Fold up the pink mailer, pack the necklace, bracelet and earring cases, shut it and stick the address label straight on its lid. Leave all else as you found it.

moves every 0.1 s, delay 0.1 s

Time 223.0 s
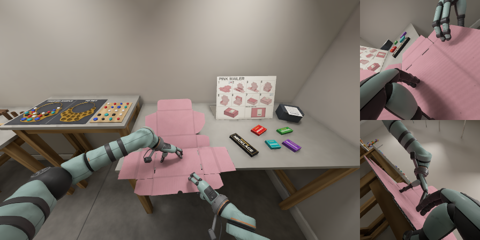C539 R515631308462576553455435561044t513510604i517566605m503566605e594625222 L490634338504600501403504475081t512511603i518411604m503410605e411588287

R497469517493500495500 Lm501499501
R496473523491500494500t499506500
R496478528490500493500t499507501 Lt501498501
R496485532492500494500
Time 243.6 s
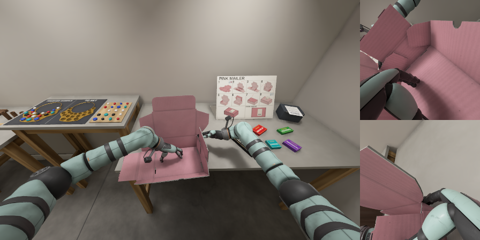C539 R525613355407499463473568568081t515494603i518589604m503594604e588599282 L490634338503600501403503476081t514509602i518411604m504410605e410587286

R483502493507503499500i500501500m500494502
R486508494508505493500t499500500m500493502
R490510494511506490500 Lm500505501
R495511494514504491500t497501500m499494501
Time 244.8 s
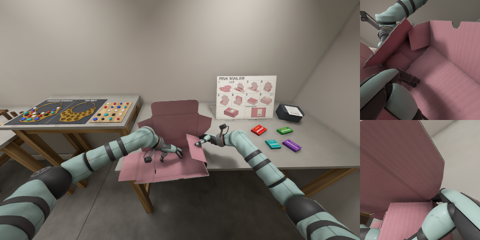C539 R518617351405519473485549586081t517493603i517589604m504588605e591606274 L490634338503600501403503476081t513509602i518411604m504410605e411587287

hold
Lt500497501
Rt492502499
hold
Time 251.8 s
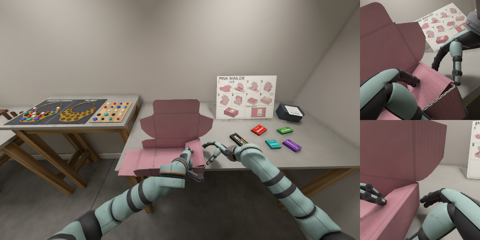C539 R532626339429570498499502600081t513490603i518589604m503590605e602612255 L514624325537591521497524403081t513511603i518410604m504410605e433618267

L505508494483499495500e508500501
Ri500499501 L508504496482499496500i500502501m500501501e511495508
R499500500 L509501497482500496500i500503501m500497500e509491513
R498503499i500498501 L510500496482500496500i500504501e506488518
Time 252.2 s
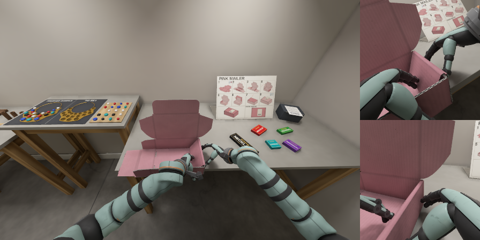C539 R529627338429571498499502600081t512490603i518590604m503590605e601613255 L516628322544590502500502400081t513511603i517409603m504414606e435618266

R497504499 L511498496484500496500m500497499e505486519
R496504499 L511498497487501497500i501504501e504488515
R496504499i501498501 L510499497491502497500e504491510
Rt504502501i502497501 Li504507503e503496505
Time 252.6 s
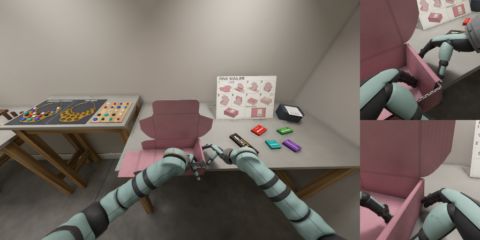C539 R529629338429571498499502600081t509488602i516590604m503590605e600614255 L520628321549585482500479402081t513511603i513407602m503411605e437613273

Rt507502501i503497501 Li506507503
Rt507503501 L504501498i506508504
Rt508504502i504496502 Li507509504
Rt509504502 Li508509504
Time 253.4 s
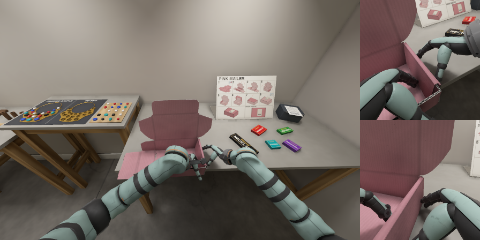C539 R529630338429571498499502600081t510487602i518590604m503590605e600614254 L521628321550584479500476403081t513511603i515410604m504411605e437613274

Rt511507502 Li508509503
Rt511508502i502496501 Li509509503
Rt511509503 Li508509502
Rt510509502i501495501
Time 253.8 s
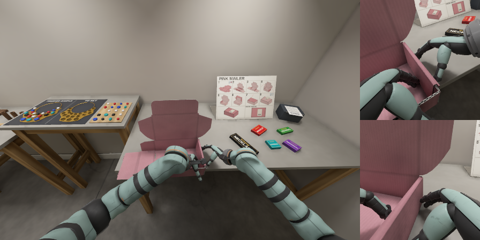C539 R529630338429571498498502600081t513489603i519588604m503590605e600614254 L521628320550584479500475403081t513511603i519412605m504411605e437613274

Rt509509502
Rt509509502i500494502 Li506508502
Rt509508502i500492503 Lt500498500i505509502
R496499499t509506501i500491503 Li505510503
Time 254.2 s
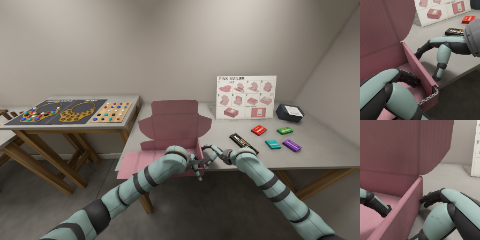C539 R529630338429571497498502600081t513490603i518587604m503590605e600614254 L521628320550584479500475403081t513511603i519412604m504411605e437613274

Rt508505501i500492502 Li504512503
Rt508503500 Li504512503
hold
Li504511502
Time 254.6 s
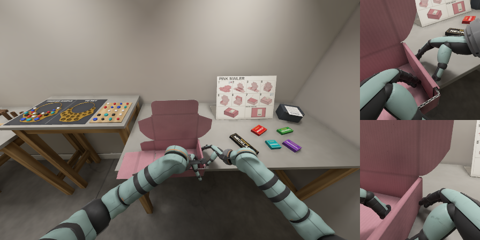C539 R529630338429571498498501600081t514491603i517583606m503590605e600614254 L521628320550584479500475403081t513510603i519416606m504411605e437613274

Ri501497500
Rt506503500
Rt508504500 Li503509501
Rt504504501 Lt500499500
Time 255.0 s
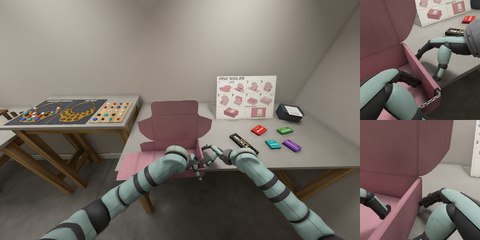C539 R529630338429571498499501600081t513489602i517581606m503590605e600614254 L521628320550584479500476403081t513510603i518418606m504411605e437613274

Rt503504501i501497501
Rt504504501 Lt500499500
Rt503504501i502497501 Lt499499500i503508502
Rt503504501i502496501 Lt499498500
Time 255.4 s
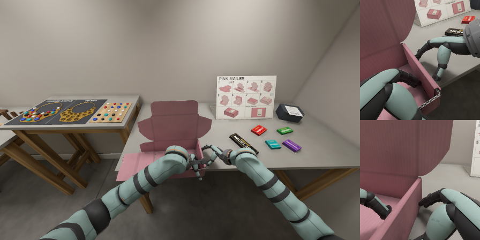C539 R529630338429571498499501600081t512490602i517581606m503590605e600614254 L521628320550584479500475403081t514509603i518418606m504411605e438613274

Rt505504501
Rt504504501 Lt500497500
Rt501504501i502496501 L502499498t500498500
R497499498500499500500t505504501 L503499497500501499500i504507501e499497504
R498499497t504504501 L504499496t499500500i504506501e497495506
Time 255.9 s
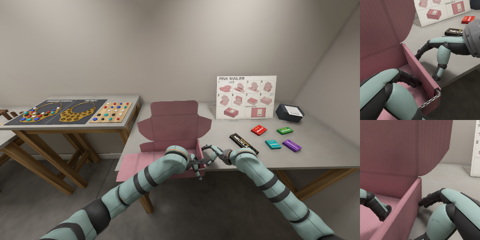C539 R529630338429571498499502600081t512490602i517581606m503590605e600614254 L522628320550584479500475403078t514506603i517419606m504411605e437612275

R498500497500499500500t505504501i502497500 L504499496500501499500e497494506
R498499497500498500500t504504501 L505499495500501499500i504505501e499495505
R498499496 L505499495500500499500
Rt505504501i502497501 L504499496i504504501
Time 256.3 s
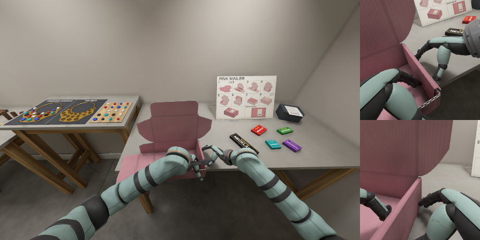C539 R530630337430571497497501600081t512490602i517581606m503590605e601613254 L523628319550584480502475403079t513506603i517419606m504411605e436611276

hold
Rt503504501
Rt505503501i502496501 Li504503500
hold
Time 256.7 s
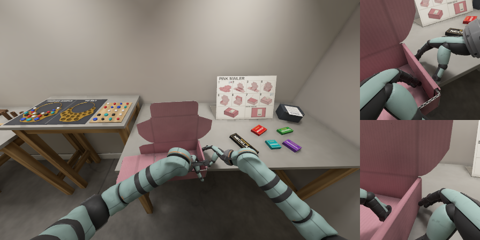C539 R530630337430571496496502600081t512490602i517581606m503590605e601613254 L523628319550584480503475403079t513506603i517419606m504411605e437611276

Rt502504501
Ri502497500 Li504505501
Rt504504501
Li504506502
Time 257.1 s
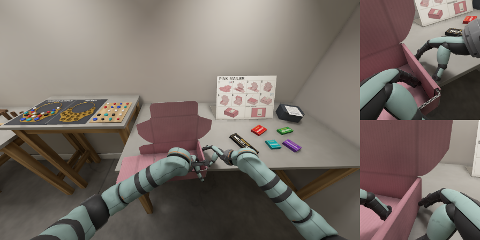C539 R530630337430571496496502600081t511490602i518581606m503590605e601613254 L523628319550584480503475403079t513506603i517418606m504411605e437611276

R502492500500499500500t506503501i501496501 L493495497t501500500
R508481502500497500500t504504501i501495501 L481489496i505505501
R507466504503495500500t502501501i500502500 L474475496i502500500
R500452505506493501500t498498501i499509498 L473458494t499503501i498490498
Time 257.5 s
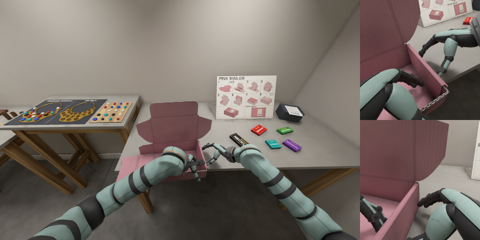C539 R532624337430571494493501600078t515493602i519577607m503590605e603611255 L518625318551584479502475403076t514506603i521424607m504411605e433611276

R492460503505495501500t496496501i499511498 L466457493502500498500t499504500i497488497
R484481499502498500500t498497500i499508498 L456465493505498495500
R484496498501499500500t500498500i500504499 L448477493508497493500i498496499
R490503498t501500500 L442488494509497492500t500501500
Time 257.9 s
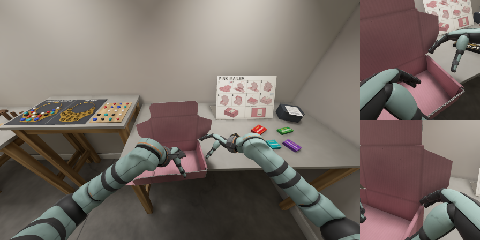C539 R528612338430571494487496599081t513489603i518588605m503590605e605605262 L501609315555582485502480402081t513510603i519414605m504411605e421607276

R495505498 L441501496509497492500
R499505499t499500500 L442512499508497492500e459514439
R500504499 L444519502507497493500
R500504499 L446524504507497495500
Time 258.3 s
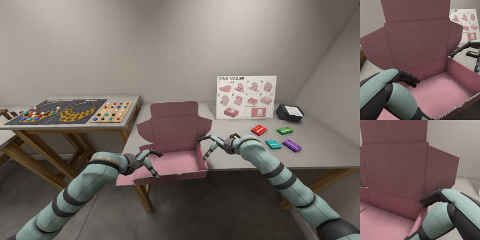C539 R526614338429571494487495599081t513489603i518589604m504590605e604607262 L477611315566575497505492400081t513511603i518411604m504411605e400612255

R500505500 L453523504506497496500
R499505500 L461519503504498496500
Rm497499501 L475512502503499498500
R499504500 L491504501
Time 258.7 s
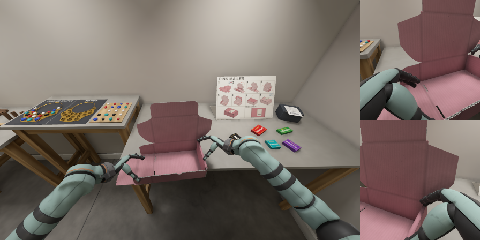C539 R527615339429571495487494599081t513489603i518589604m506590605e604607262 L457620318571571506508500400081t513511603i518411604m504411605e390612232

L499500501500499500500
Rt499501500m496499501
hold
R499504499m495499501
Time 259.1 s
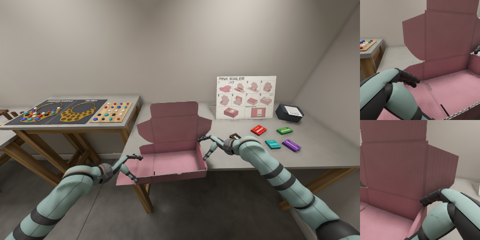C539 R527615339429570495487494599081t514489603i518589604m507590605e604607262 L457621318571571506509500400081t513511603i518411604m504411605e390612232

hold
Rt498502501m494498501
L501499500
L501500500
Rm493498501 L501500500
Rt498502500
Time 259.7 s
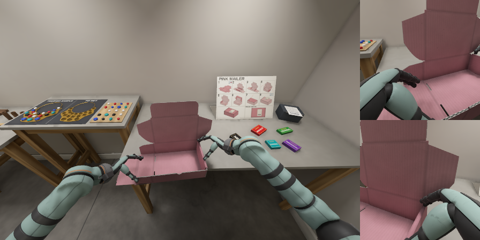C539 R527615339429570495487493599081t513489603i518589604m506590605e604607262 L457621318571571506509500400081t513511603i518411604m504411605e390613232

Rm492497501
Rt498502500
Rm492497501
Rt498503501m492497501
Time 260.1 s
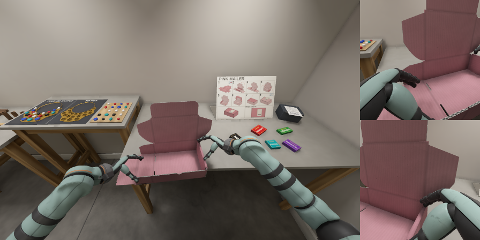C539 R527614339429570495486493599081t513489603i518589604m505590605e604607262 L457621318571571506509500400081t513511603i518411604m504411605e390613232

hold
Rm492496501
Rt499503500m492496501
hold
Rt499504500m492496501
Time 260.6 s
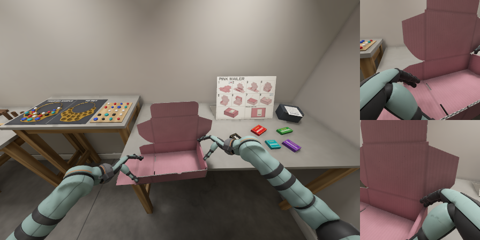C539 R527614339429570495486493599081t512489602i518589604m504590605e604607262 L457621318571571506509500400081t513511603i518411604m504411605e390613232

Rt499505501
Rt499505501m492496501
Rt499506502
hold
Rt498505501m492495501
Rt498504500
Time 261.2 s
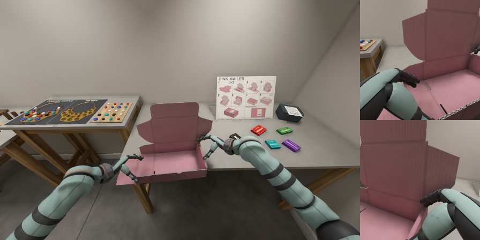C539 R527614339429570495486493599081t513492604i518589604m504590605e604607262 L457621318571571506509500400081t513511603i518411604m504411605e390613232

Rt498503500
hold
hold
Rm492495502
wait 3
Rm492495501
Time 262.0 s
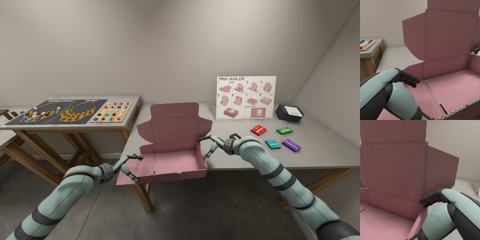C539 R527614339429570496487492599081t513493603i518589604m503590606e604608262 L457621318571571506509500400081t513511603i518411604m504411605e390613232

hold
Rm492495500
hold
Rt497503500
hold
hold
hold
Rm492494501
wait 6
Rt498502501
Rm493494502
hold
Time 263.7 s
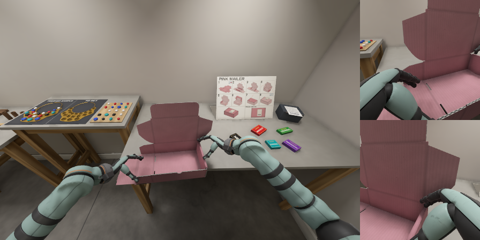C539 R526614339429570495486493599081t513493603i518589604m503590605e604607262 L457621318571571506509500400081t513511603i518411604m504411605e391613232

Rt498502500
Rm493494501
hold
hold
hold
hold
hold
hold
hold
Rm494494501
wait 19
Rm494493500
hold
hold
Rm494494501
Rm494494502
hold
hold
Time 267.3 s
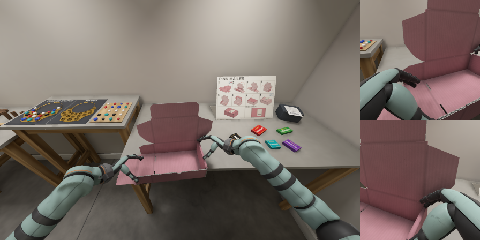C539 R527614339429570496487493599081t514493603i518589604m503589605e604607262 L457621318571571506509500400081t513511603i518411604m504411605e390613232

hold
Rm494495502
Rt497502500
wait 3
R499507500
R499508500
R500509499
R500510499m494496501
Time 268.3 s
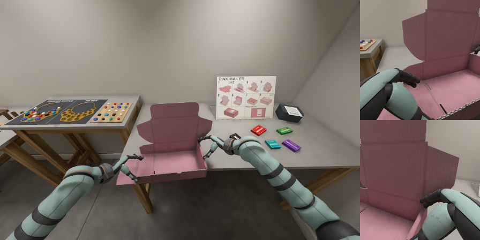C539 R527614339429570496487492599081t514494603i518589604m504589605e604608262 L457621318571571506509500400081t513511603i518411604m504411605e390613232

hold
R499509500
Rt495501500
hold
hold
Rm492496501
hold
Rt494502500m492497501
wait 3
Rt494502500m491497501
hold
Rt493502500
hold
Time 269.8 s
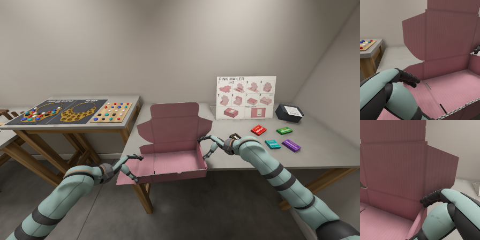C539 R527614340429570496487493599081t514494603i518589604m504589605e604608262 L457621318571571506509500400081t513511603i518411604m504411605e390613232

hold
hold
hold
hold
Rm491498501
Rt493502500
hold
hold
hold
hold
Rm491498501
hold
hold
hold
hold
hold
hold
Rm491498500
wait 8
Rt493502499
hold
hold
Rm491498501
hold
hold
hold
hold
hold
hold
Rm491498501
hold
hold
hold
hold
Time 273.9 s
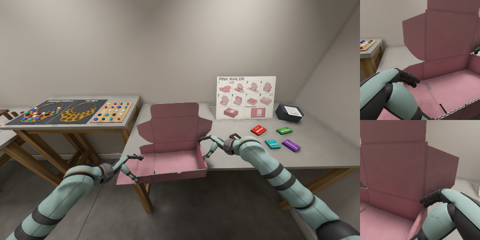C539 R527614340429570496487493599081t513494603i518589604m503590605e604608262 L457621318571571506509500400081t513511603i518411604m504411605e391613233

hold
Rm492498501
Rt494501500
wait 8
Rt494501500
hold
hold
Rt495501500
hold
hold
R499506500
R499503500t495501499
R499502500
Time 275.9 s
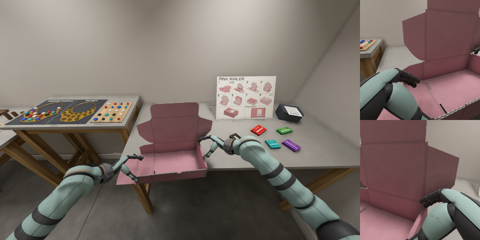C539 R526614339429570496487493599081t512494603i518589604m502590605e604607262 L457621318571571506509500400081t513511603i518411604m504411605e390613232

R499501500
Rt499500500m494500500
R498502499t503497501
Rt504495501
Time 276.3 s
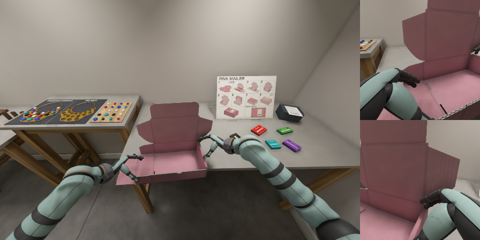C539 R526613339429571495487493599081t509494603i518589604m500589606e604607262 L457621318571571506509500400081t513511603i518411604m504411605e390612232

hold
R500503499t502497500m497500500
hold
Rm498500500
Rm499500500
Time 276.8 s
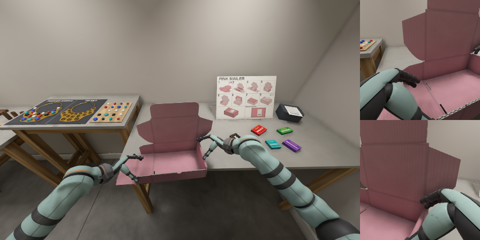C539 R526613339429571495487494599081t513490603i518589604m500589605e604607262 L457621318571571506509500400081t513511603i518411604m504411605e390612232

hold
Rm499500500 L500499500
Rm500500501
hold
Rm501500500
Rm501500500
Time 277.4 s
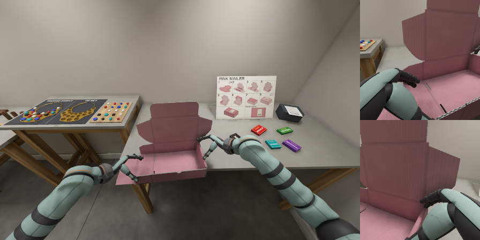C539 R526614339429571495487494599081t513490603i518589604m502590605e604607262 L457621318571571506509500400081t513511603i518411604m504411605e390612232

hold
Rm501500500
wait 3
Rm499499501
hold
Rm499498501
R499499499e497502501
R499497499e497501501
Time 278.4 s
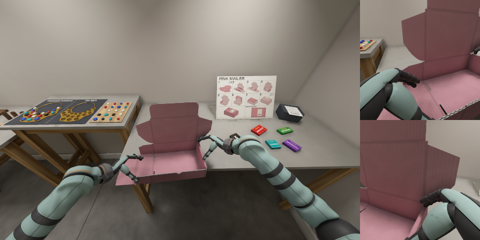C539 R526614339429571495487495599081t513490603i518589604m504591605e604607262 L457621318571571506509500400081t513511603i518411604m504411605e390612231

R500496499e499500502
R500497499
R500500499m500500499
R500502499
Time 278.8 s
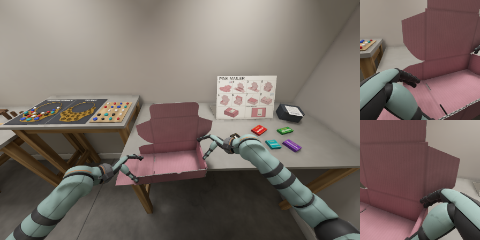C539 R526613338430571494487495599081t513490603i518589604m503589606e603607262 L457621317571571506509500400081t513511603i518411604m504411605e390612231

R500504499
R500505499m500501500
R500506499
R500507500
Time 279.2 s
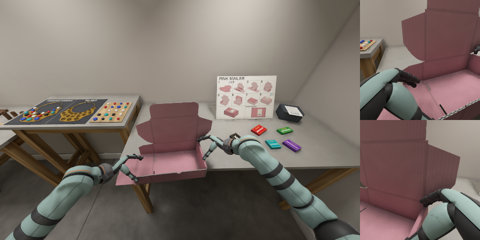C539 R526614339429570495487494599081t513490603i518589604m506590604e603608262 L457621318571571506509500400081t513511603i518411604m504411605e390612232

R499507500m497500501
Rt498500500
Rt497500500m495500502
Rt496500500
Rm494500502
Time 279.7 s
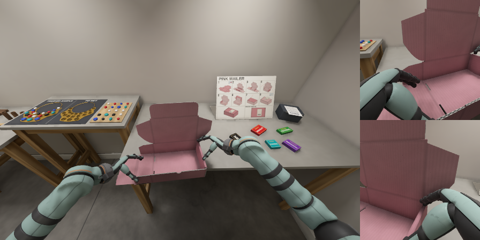C539 R526615339429570495487494599081t515489603i518589604m508590605e603608262 L457621318570571506509500400081t513511603i518411604m504411605e390613232

Rt495500500m493500501
hold
Rt495500500m492500501
Rt494500500
Rm492500501
Rm491500501
Rt494500500
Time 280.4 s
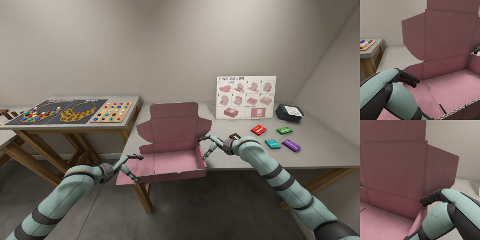C539 R526615339429570496487493599081t514489603i518589604m506590605e603609262 L457621318571571506509500400081t513511603i518411604m504411605e390613232

Rm490499501
hold
Rm490499500
Rt494501500m490499500
Rm490499500
Rm490499501
Rm489499501
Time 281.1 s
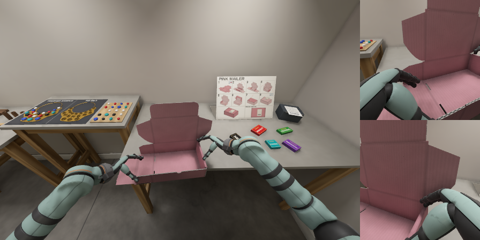C539 R526614339429570496487493599081t512489603i518589604m504590605e603608262 L457621318571571506509500400081t513511603i518411604m504411605e390613232

hold
hold
hold
Rt496501500
Rm490498500
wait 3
Rt496501500
hold
hold
R500510500
R500511500t497501500
R500513500m489498501
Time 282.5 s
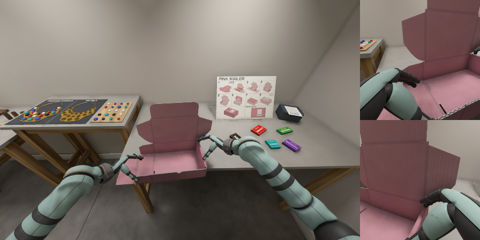C539 R526614339429570496486492599081t512489603i518589604m504590605e603608262 L457621318571571506509500400081t513511603i518411604m504411605e390613232

R500514500
hold
Rt495501500m489497501
hold
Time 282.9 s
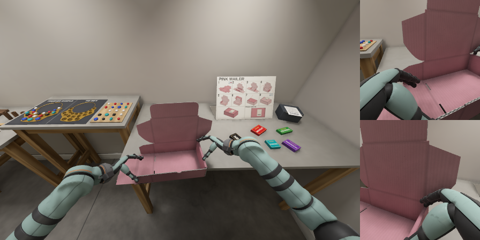C539 R526615339429570496486492599081t514489603i518589604m504591605e603609262 L457621318571571506509500400081t513511603i518411604m504411605e391613233

hold
Rt494501500
Rm488496501
Rt493501499
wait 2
Rt492502500
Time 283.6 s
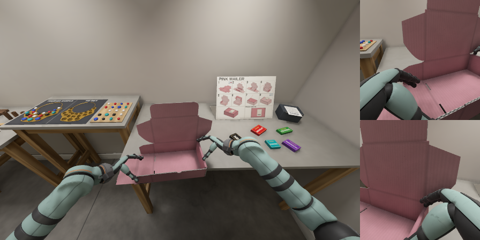C539 R526615339429570496486492599081t514489603i518589604m504591605e603609262 L457621318571571506509500400081t513511603i518411604m504411605e391613233

Rt491502500m488495502
hold
hold
hold
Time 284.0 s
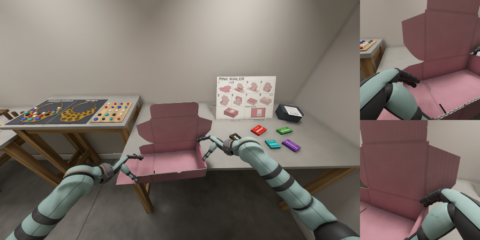C539 R526615339429570496487492599081t514489603i518589604m504591605e603609262 L457621318571571506509500400081t513511603i518411604m504411605e391613233

Rm488494501
Rt491502499
hold
Rm488494500
Rt489503499
Rt490503500
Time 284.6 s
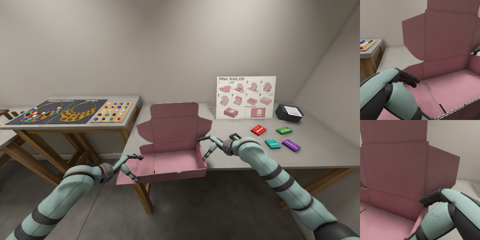C539 R526615339429570496487492599081t514489603i518589604m504590605e603609262 L457621318571571506509500400081t513511603i518411604m504411605e391613233

R501513501t491503500
Rt491504500
Rt489504500
Rt489505500m488493502
Rt490505500
Rm489493502
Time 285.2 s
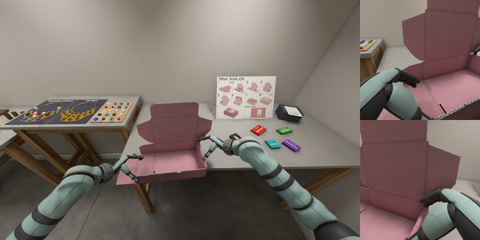C539 R526615339429570496487492599081t513489603i518589604m503590605e603609262 L457621318571571506509500400081t513511603i518411604m504411605e391613233

hold
Rt491505500
hold
Rt492506500
Rm489492502
hold
Rt493507500
Rt493507500m489491501
